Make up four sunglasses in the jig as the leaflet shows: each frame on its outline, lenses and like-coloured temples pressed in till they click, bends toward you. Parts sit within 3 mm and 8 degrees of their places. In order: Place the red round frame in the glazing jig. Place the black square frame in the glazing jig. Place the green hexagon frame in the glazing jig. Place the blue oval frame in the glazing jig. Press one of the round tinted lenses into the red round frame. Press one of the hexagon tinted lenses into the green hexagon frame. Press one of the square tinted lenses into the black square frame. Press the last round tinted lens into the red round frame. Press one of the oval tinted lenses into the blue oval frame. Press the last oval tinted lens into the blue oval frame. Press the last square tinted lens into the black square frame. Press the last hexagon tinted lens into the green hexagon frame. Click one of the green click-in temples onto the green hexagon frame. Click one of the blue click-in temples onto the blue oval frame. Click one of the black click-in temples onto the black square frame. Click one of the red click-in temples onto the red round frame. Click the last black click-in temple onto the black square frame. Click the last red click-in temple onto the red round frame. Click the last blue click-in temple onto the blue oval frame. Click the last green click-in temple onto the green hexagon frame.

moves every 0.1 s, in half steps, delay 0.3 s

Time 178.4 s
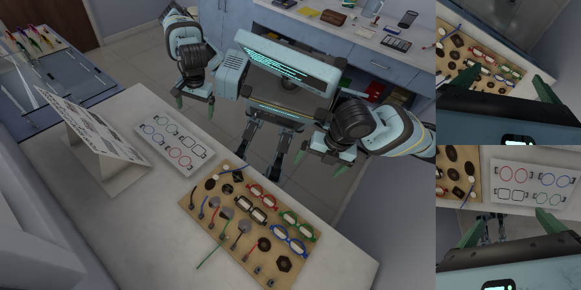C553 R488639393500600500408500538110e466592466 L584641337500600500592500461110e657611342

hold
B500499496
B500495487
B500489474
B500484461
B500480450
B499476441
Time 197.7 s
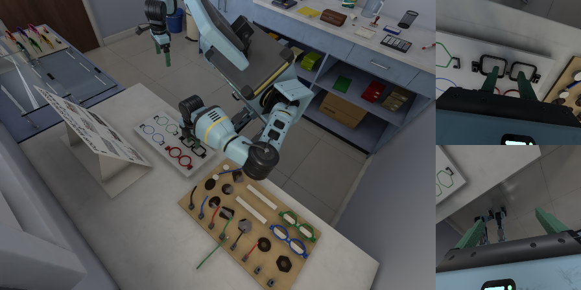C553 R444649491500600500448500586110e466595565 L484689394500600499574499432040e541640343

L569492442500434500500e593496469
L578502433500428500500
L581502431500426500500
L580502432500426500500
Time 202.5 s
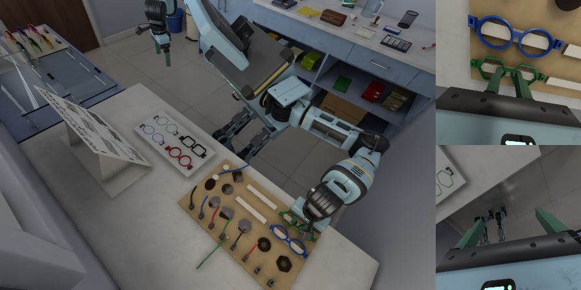C553 R444649491500600500448500586110e466595565 L582693309500600499426501568028e640643361

L455464540
L431490558
L421502569e476510475
L418502572
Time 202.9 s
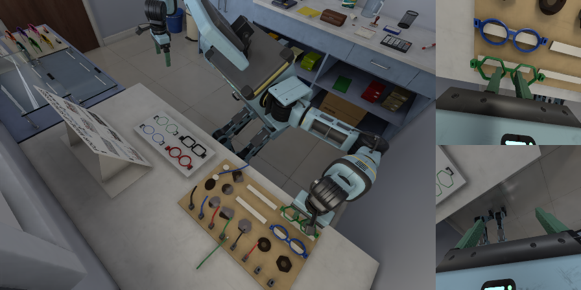C553 R444649491500600500448500586110e466594565 L580683311500600499426501567028e639644360

L418502572
L418504572
L416504573
L416502573
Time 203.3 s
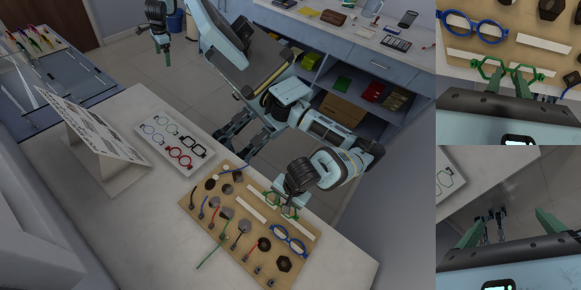C553 R444649491500600500448500586110e466594565 L564681325500600499426501568028e633645354

L418502572
L418504572
L418504572
L416504573e387516465
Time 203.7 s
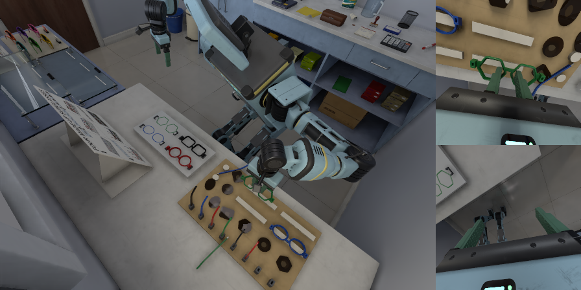C553 R444649491500600500448500586110e466594565 L545682342500600499426501568028e620647345

L417502574e381510474
L418502572500500500500e376504484
L418502572e382498492
L416504573e381488502
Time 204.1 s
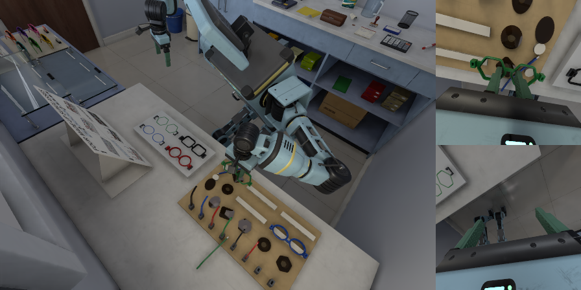C553 R444649491500600500448500586110e466594565 L527683358500600499426500568028e597651336

L416504573e390470511
L418502572e391474520
L418500572e392480529
L419504573e398476535
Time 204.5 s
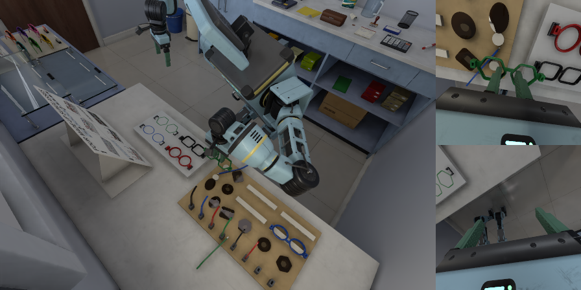C553 R444649491500600500448500586110e466594565 L509684374500600499426501568028e571650334

L416502573e400472545
L416502573e405486549
L418502572e408494557
L418504572e411496565
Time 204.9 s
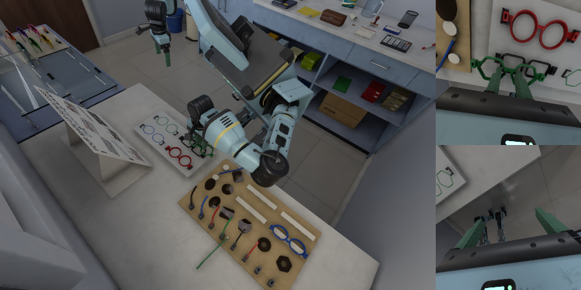C553 R444649491500600500448500586110e466595565 L491684391501600499426501568028e546644340

L416502573
L419504573
L425504567
L431502558
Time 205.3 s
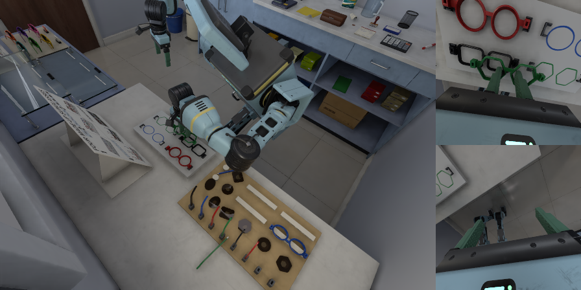C553 R444649491500600500448500586110e466594565 L475685405501600500426501568028e525642352

L448502542
L469502526
L488500511
hold
